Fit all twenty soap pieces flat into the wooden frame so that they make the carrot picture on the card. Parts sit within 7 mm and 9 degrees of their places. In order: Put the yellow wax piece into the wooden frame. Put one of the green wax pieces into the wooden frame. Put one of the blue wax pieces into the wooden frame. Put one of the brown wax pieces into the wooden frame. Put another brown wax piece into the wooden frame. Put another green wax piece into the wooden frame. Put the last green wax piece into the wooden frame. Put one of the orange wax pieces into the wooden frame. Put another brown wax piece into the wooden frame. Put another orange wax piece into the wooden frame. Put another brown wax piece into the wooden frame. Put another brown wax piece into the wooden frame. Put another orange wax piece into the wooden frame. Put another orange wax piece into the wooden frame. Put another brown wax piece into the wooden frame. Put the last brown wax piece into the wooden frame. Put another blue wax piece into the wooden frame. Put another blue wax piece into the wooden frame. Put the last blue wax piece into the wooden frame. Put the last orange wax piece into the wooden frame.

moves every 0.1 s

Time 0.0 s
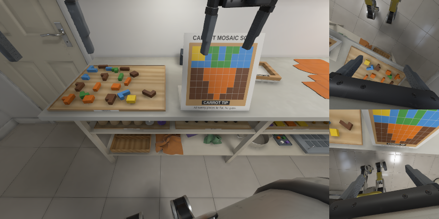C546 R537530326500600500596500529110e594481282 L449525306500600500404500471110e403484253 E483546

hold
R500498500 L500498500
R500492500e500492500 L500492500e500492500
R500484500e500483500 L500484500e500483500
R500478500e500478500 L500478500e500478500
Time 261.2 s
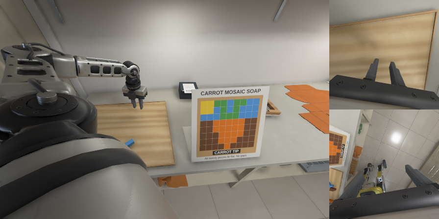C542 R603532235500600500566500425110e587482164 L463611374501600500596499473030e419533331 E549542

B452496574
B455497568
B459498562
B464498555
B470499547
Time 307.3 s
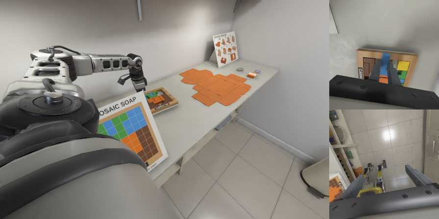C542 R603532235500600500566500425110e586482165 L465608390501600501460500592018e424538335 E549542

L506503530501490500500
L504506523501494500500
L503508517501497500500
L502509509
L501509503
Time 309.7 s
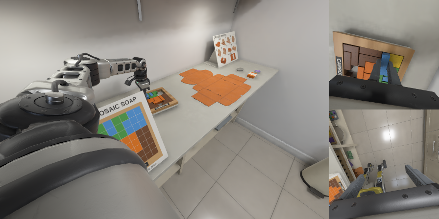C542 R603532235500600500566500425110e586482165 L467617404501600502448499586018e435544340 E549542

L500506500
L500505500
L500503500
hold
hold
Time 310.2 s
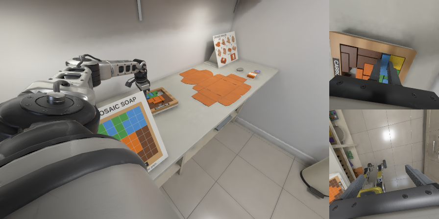C542 R603532235500600500566500425110e586482165 L467619404501600502448499586018e436545340 E549542

L500500500500500500510
L500500500500500500507
hold
hold
hold
hold
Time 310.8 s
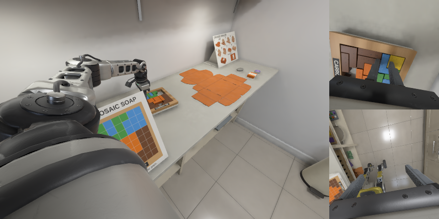C542 R603532235500600500566500425110e586482165 L467619404501600502448499586025e436545340 E549542

L499485499500504500525
L496470498500509500500
L488460493500518500500
L480458486500528500500
L470464481500534501500
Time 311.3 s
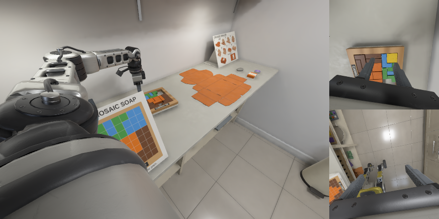C542 R603532235500600500566500425110e586482165 L462603400501600502473499596050e427539337 E549542

L465473478500536501500
L463483476500537501500
L463489476500538501500
L464493476499538500500e473488473
L464496477499539500500
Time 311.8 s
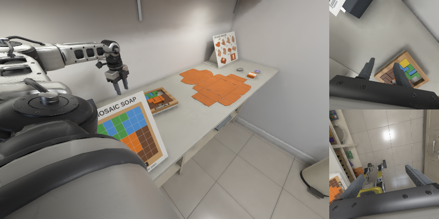C542 R603532235500600500566500425110e586482165 L441594387501600502548498588050e410530323 E549542

L465498478500540501500
L465499478500540501500
L466499478500539501500
L466499478500539501500e485494474
L466499479500540500500e486497473
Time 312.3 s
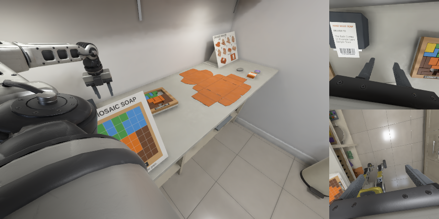C542 R603532235500600500566500425110e586482165 L422593375501600501595499533050e400524308 E549542

L466499479500540500500e487498472
L467499478500540501500
L466498478500540501500
L465498478500540501500
L465499478500540500500e492502473
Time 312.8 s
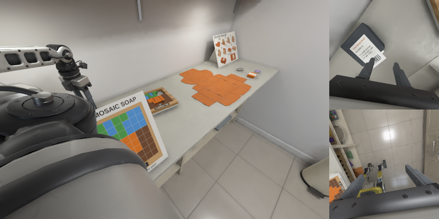C542 R603532235500600500566500425110e586482165 L403592363501600501591500459050e394523293 E549542

L464500477500539500500e493504473
L462501476500539501500e494505473
L461502475501539501500
L460504474500538501500
L458510474500536501500
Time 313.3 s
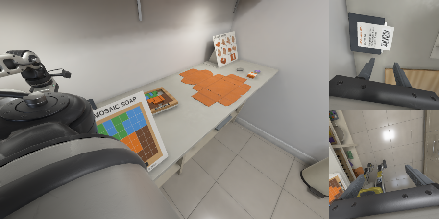C542 R603532235500600500566500425110e586482165 L384593351501600502548501412050e391525279 E549542

L460517475500533500500
L471523481500526500500
L483525489500519501500e499515494
L493517496500510501500
L498506499
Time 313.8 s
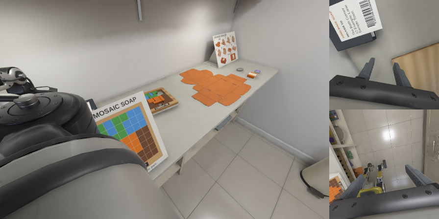C542 R603532235500600500566500425110e586482165 L371604342501600501508501400050e390531274 E549542

hold
hold
B497500504
B491500514
B481500528
L498500498 B472499542
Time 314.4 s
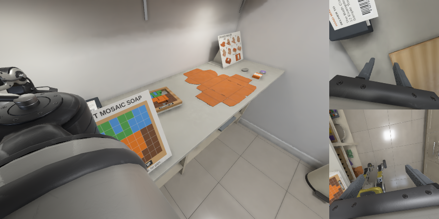C542 R603532235500600500566500425110e586482165 L371604342501600501508501400050e390531274 E549542

R498499500 L497500498 B464498554
L498500498 B458497564
B455497570
B453497572
B454497571
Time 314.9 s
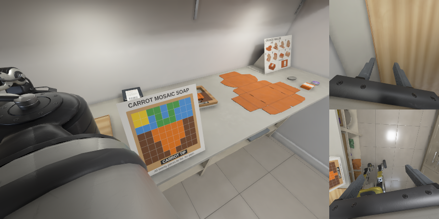C542 R603532235500600500566500425110e586482165 L371604342501600501508501400050e391531274 E549542

R500500500 B456497567
B461498559
B468499549
B476499537
R502501500 B485499523
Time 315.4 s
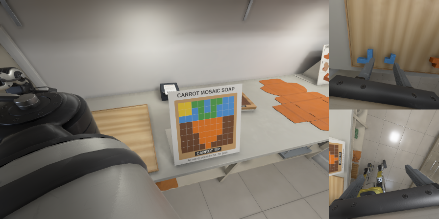C542 R603532236500600500566500425110e587482166 L371604342501600501508501400050e391531274 E549542

L502499501 B494500509
R502501499 L502500502
hold
hold
hold
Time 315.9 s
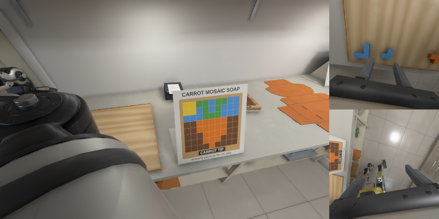C542 R603532235500600500566500425110e586482165 L371604342501600501508501400050e390531274 E549542

L498510497
L497521495499499501500
L497525495
L497523495
L498514497
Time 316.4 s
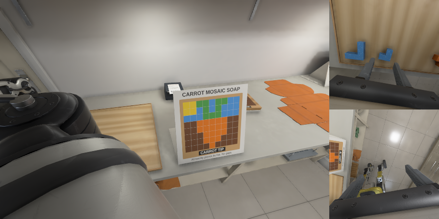C542 R603532235500600500566500425110e586483165 L370613340500600500509500400050e390535275 E549542

hold
hold
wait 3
L501500500
hold
hold
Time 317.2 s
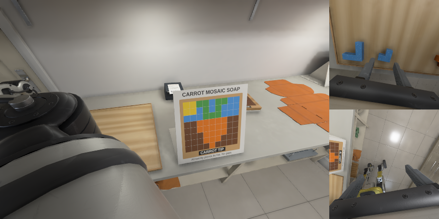C542 R603532235500600500566500425110e586483165 L370615340500600501509500400050e390535275 E549542

hold
L501509500
L502517501
L502518501
L501515500e500510504
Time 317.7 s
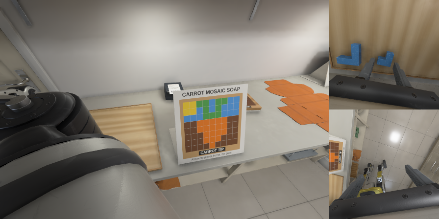C542 R603532235500600500566500425110e586482165 L370621340500600500509500400050e391538276 E549542

L500509500e500508502
Le500503501
hold
hold
hold
hold
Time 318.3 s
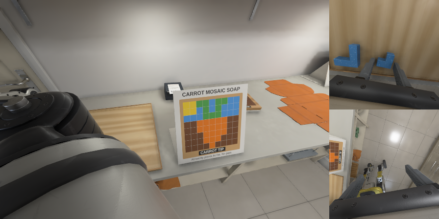C542 R603532235500600500566500425110e586482165 L370622340500600500509500400050e391539277 E549542

L500500500500500500460
L500500500500500500460
L500500500500500500460
L500500500500500500490
L500500500500500500490
L500500500500500500490
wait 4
L501485500500499500500
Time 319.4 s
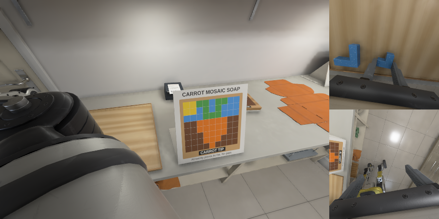C542 R603532235500600500566500425110e586482165 L370622340500600500509500400038e391539277 E549542

L504470501500496500500
Re500500499 L517462506500488500500e499480496
L532464513499480500500e500482502
Re500500500 L544476518499474500500
L550490521500470500500
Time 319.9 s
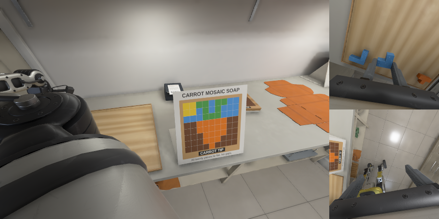C542 R603533235500600500566500425110e586482165 L385606346499600500541500409038e390531276 E549542

L551498521500467500500
L550500521500466499500
L549502520501465499500
L549502520501464500500
L548502519500464500500e507503530
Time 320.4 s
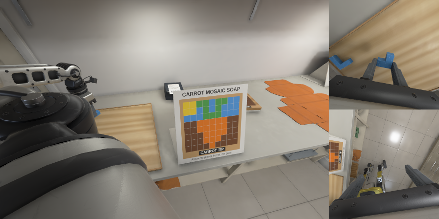C542 R603532235500600500566500425110e586482165 L412606357499600500588501452038e393528290 E549542

L548503520500464499500e509506532
L548502520500464499500e511506533
L548502520500464500500e514506535
L550502520501465500500
L551502521501467500500
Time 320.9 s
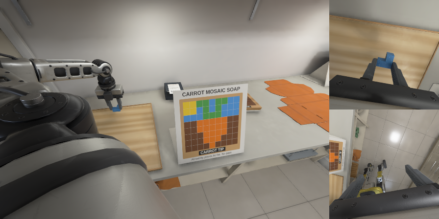C542 R603532235500600500566500425110e586482165 L436607367500600500600500510038e400531308 E549542

L552502521500469500500
L552503521500472500500
L545502518500478500500
L535501515500485499500
L519501508
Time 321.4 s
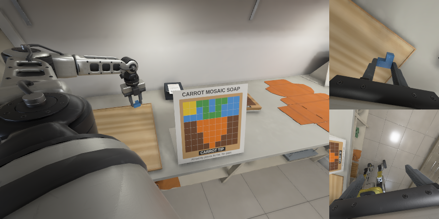C542 R603532235500600500566500425110e586482165 L462608378500600500585500553038e413534326 E549542

L506500502501498500500
hold
hold
B501500499
B506500492
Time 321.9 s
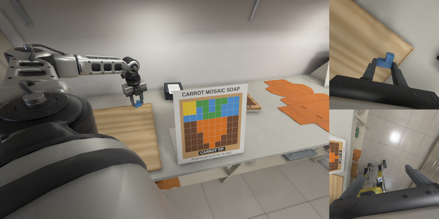C542 R603532235500600500566500425110e586482165 L463608378500600501584500554038e414534327 E549542

B514500480
L502501501 B523499465
R502501500 L503501501 B532498452
B539498441
B544498434
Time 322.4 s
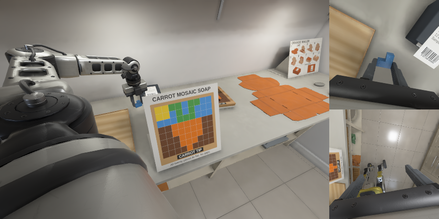C542 R603532235500600500566500425110e586483166 L463608378500600500584500554038e410534324 E549542

L501500501 B547497429
B549497427
B548497429
B544497434
R500500499 B539497441
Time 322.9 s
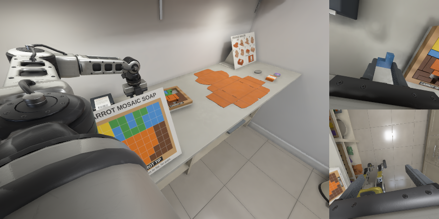C542 R603532235500600500566500425110e586483165 L463608378499600500584500554038e411534324 E549542

B532498451
L499499499 B524499463
R498499500 B515500477
R498499500 B507500491
L497500499 B511500500
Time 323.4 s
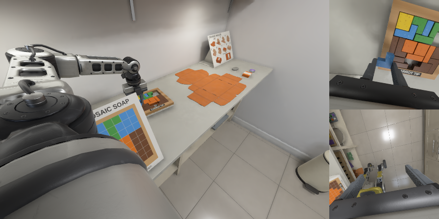C542 R603532235500600500566500425110e586483165 L463608378500600500584500554038e414534328 E549542

R499500500 B525500502
B541500501
R504502504 B549500501
B549500501
B540500500
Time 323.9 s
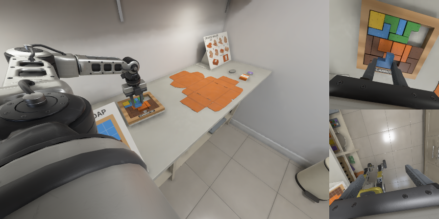C542 R603532235500600500566500425110e584482163 L462608377500600500584500554038e412534325 E549542

B525500500
hold
hold
hold
hold
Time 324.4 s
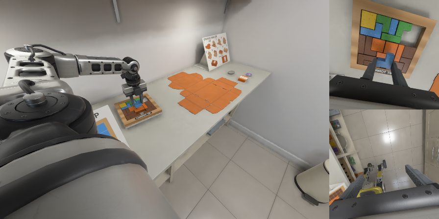C542 R603532235500600500566500425110e587482165 L463608378500600501584500554038e415534328 E549542

hold
hold
hold
L500500515
L501501530
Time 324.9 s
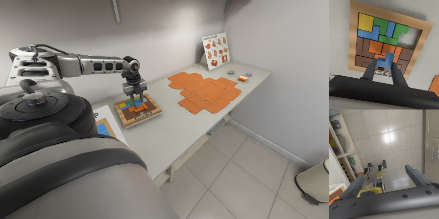C542 R603532235500600500566500425110e586482165 L463608382500600500584500554038e416535329 E549542

L501501537
L500502537
L500502534
L501503529
L501506522
